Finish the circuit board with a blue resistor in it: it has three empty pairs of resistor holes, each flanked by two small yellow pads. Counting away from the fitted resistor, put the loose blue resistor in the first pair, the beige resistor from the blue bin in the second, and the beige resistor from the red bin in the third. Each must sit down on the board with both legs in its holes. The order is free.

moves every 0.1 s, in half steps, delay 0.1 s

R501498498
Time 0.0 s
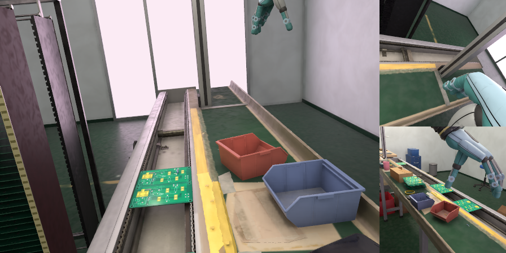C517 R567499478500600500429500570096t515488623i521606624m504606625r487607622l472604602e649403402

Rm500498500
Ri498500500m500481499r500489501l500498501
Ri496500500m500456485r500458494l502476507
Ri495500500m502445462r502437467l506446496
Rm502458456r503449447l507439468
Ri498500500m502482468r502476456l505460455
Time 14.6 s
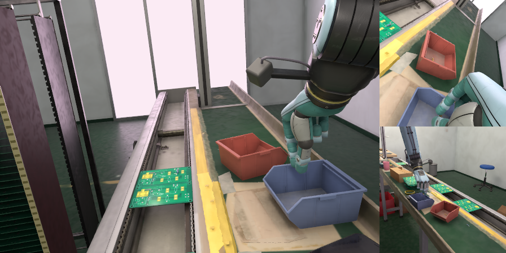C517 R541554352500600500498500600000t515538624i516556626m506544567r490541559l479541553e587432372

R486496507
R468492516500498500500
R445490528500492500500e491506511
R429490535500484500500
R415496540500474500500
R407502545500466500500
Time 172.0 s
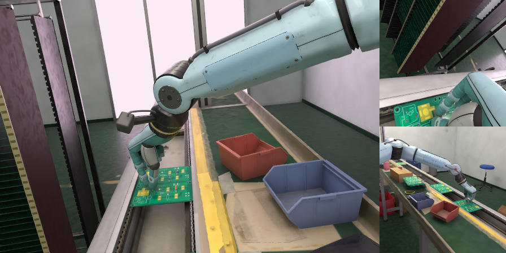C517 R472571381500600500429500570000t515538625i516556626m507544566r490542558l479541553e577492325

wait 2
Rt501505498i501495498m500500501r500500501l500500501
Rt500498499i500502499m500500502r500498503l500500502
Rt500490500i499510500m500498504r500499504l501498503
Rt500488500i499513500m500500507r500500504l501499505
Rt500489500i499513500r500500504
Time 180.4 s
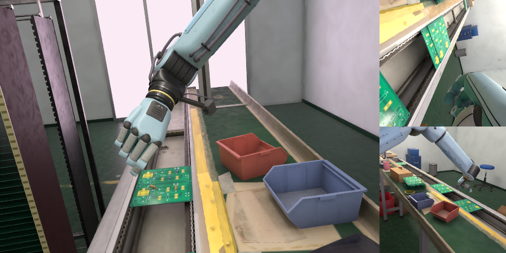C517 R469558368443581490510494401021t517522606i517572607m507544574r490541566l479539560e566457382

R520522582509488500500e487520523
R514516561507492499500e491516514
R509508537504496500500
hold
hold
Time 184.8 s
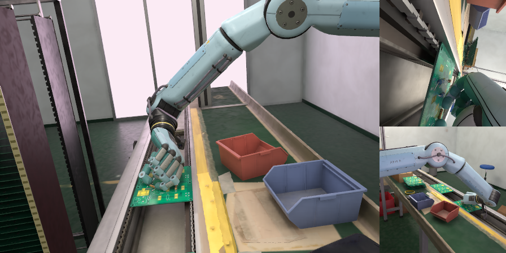C517 R472575381443555439573500432009t517530606i518562608m507544571r490541564l479539557e554491405

Rm500500497
Rm500500497r500500497
Rm500500497r500500497l500500498
hold
Rm500500497r500501497l500500498
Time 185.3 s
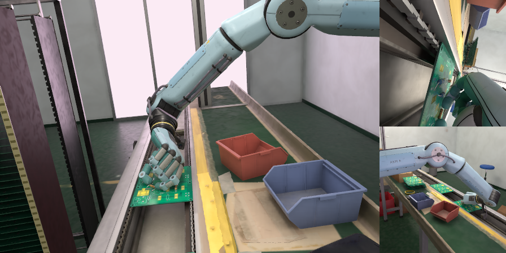C517 R472575381442555439573500432008t517530607i518563608m507544567r490541560l479540554e554490404

hold
R503498499
R503496499m500501498r499501499l500501499
R503490499
R503486499501500498500t501505497i501493497r499501499
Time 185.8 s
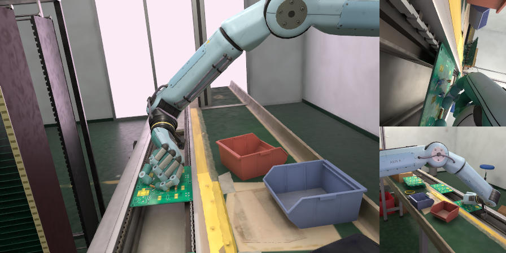C517 R472575381443555439573500432009t517530607i518562608m507544564r490542557l479540552e554490404

R502480496503504495500t501503498i501495498r500501499l500501500
R503478495503506488500t500502498m500500501r500501500
R504478491507512481500m500499502r500500501l500500501
R508482488512516475500r500500502l501499502
R509484486515518467500m500500502r500499502
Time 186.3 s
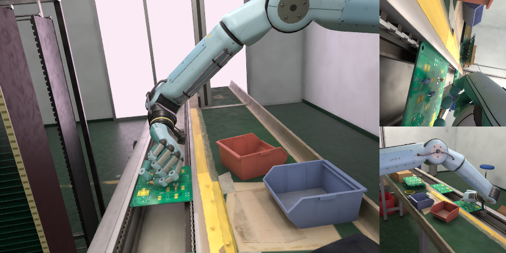C517 R473572380444559442571497429009t518530607i518563608m507545564r490543556l478542551e555487403

R509486484517520464500
R509488484518522462500
R508490484518522462500
R508490484517522464500
R507492485517522464500
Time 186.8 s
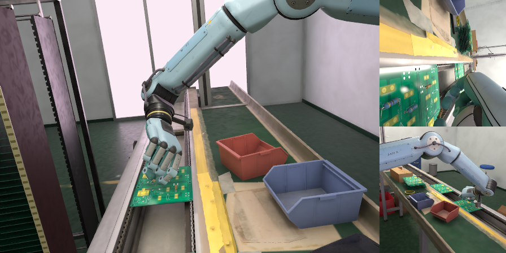C517 R475571378454578458558490419009t518530607i518563608m507545566r490542559l479541553e556481395

R507494485517522464500
R508496484518522462500
R509496484518522462500
R509498484516524461500
R508498484516522461500
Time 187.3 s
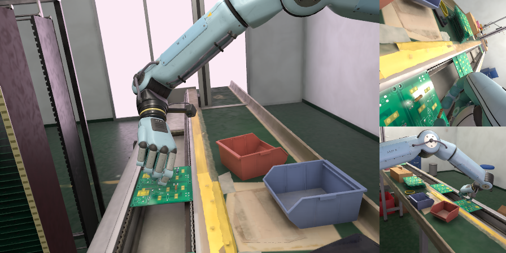C517 R476570375473593475541487410009t518530607i518563608m507545566r490542559l479541553e556480388

R507498485518522462500
R507498485518522462500
R509498486518522462500
R509500486517522464500
R509498484517522464500
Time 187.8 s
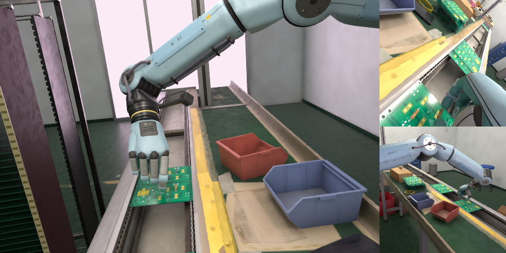C517 R479571373497599489522490403009t518530607i518563608m507545566r490542559l479541553e555485384

R509500486517522464500
R508502488515520467500
R506506492512516475500
R505506494508510482500
R503508497505506489500
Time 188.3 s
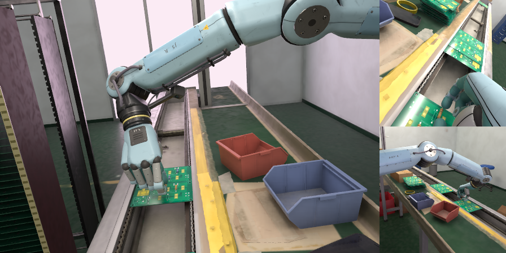C517 R481572371521598499506498400009t518530607i518563608m507545566r490542559l479541553e554493383

R503506497
R503504499
hold
hold
hold
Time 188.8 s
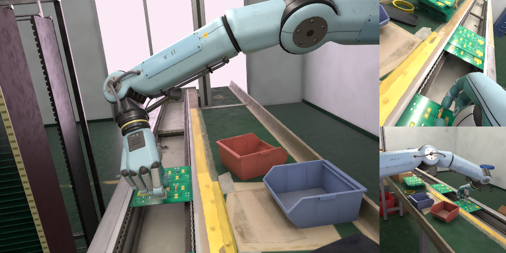C517 R481573370526597501503500400009t518530607i518563608m507545566r490542559l479541553e553496383

R503500499503498499500
R503502499504496500500
R503504499
R501504498
hold
hold
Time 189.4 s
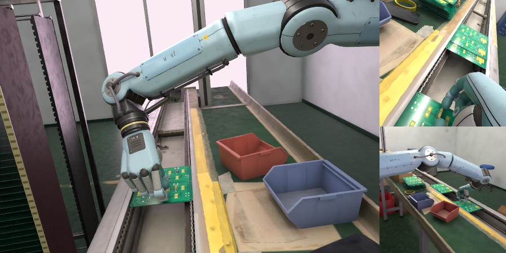C517 R481574370526597503505502400009t518530607i518563608m507545566r490542559l479541553e553498383

hold
R503498499
R503500499
hold
R502500501
R502500501
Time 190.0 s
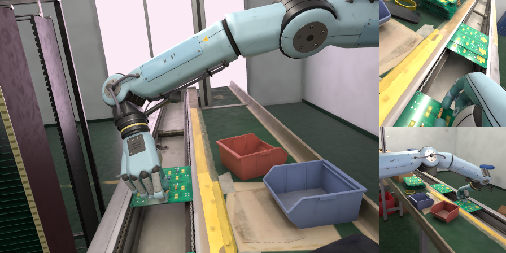C517 R481575370526597503505502400009t518530607i518563608m507545566r490542559l479541553e553498383

R502500501
hold
hold
R503498499
R503500499
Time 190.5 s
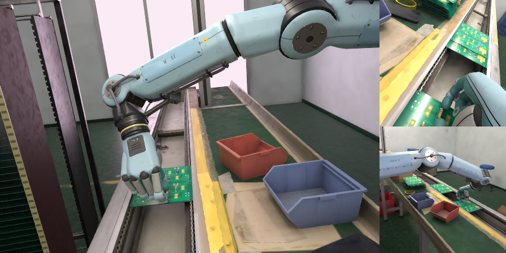C517 R481575370526597503505502400009t518530607i518563608m507545566r490542559l479541553e553499383

hold
hold
hold
hold
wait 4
R502498501
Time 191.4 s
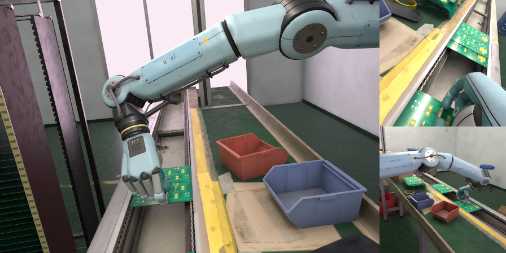C517 R481576370526597503505502400009t518530607i518563608m507545566r490542559l479541553e553499383

hold
hold
R503498499
hold
hold
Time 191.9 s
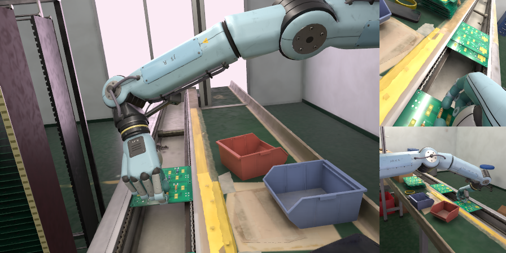C517 R481576370526597503505502400009t518530607i518563608m507545566r490542559l479541553e553499383

hold
R502498501
R502500501
R502502501
hold
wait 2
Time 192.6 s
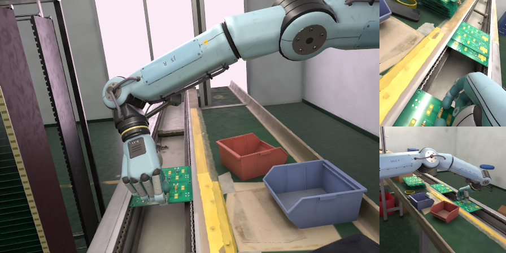C517 R481576370526597503505502400009t518530607i518563608m507545566r490542559l479541553e553499383

Rt499501499i500497499
Rt500500501i500499500
Rt500499500i500501500
hold
Rt500498500i500502500
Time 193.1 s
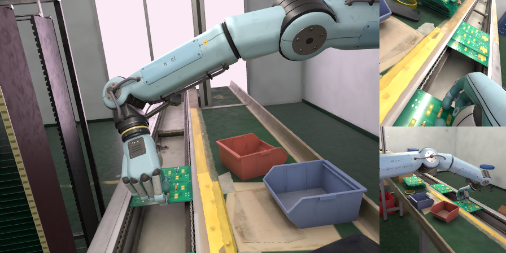C517 R481577370526597503505502400009t518529607i518563608m507545566r490542559l479541553e553499383

Rt500498500i500502500
Rt500497500i500505500
Ri499505500
hold
hold
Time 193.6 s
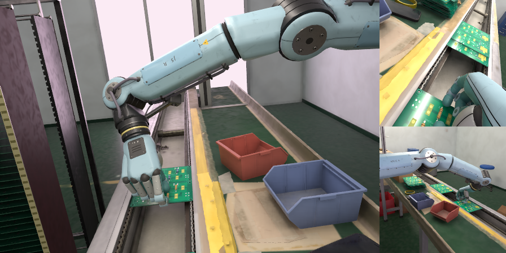C517 R481577370526597503505502400015t518526607i517568608m507545566r490542559l479541553e553499383

hold
hold
hold
hold
hold
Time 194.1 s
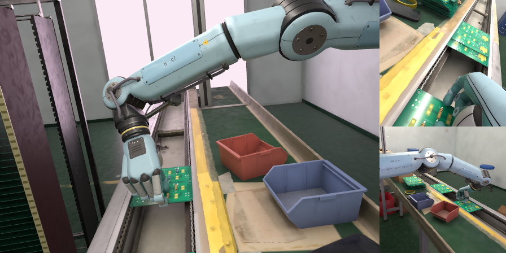C517 R481577370526597503505502400016t518526607i517568608m507545566r490542559l479541553e553499383

Ri500500501
hold
Ri500499501
hold
hold
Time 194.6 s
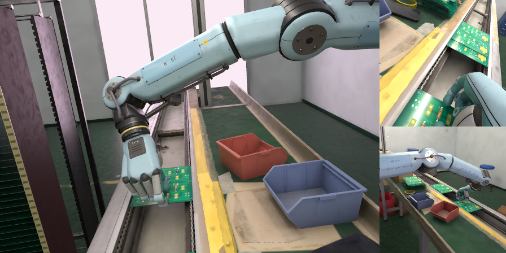C517 R481576370526597503505502400015t518526607i517568608m507545566r490542559l479541553e553499383

R503494499
R503488499
R502478501
R501468503i500500499m500499503r500500502l500500502
R500456513499500506500m500499505r500498503l500499504
R499444526499502513500m500500506r500497504
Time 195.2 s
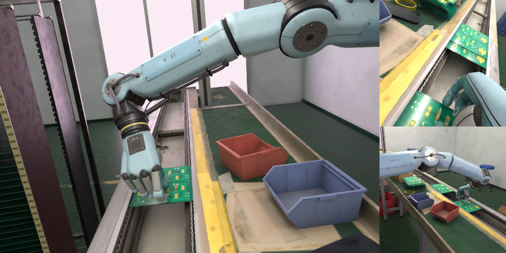C517 R481574371526597503505502400015t518526607i517567609m507544566r490542559l479541553e553498383

R498434543499502522500t499500500m499500505r500498503l500499504
R495432559500502529500r500500502
R495430573499502535500m500500502r500500502
R494430581498504539500r500500502l501500501
R495432582498504539500m500500501r500500502
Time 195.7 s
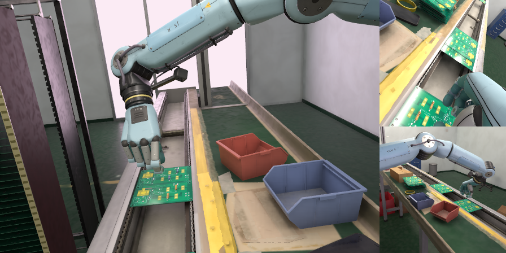C517 R479562380510599502503502400015t517526607i517567608m506544573r490539564l478539559e556481383

R495436577498504537500r500501501
R495446564499502530500r500501501
R496458551500502524500
R499474530500500515500
R500486515
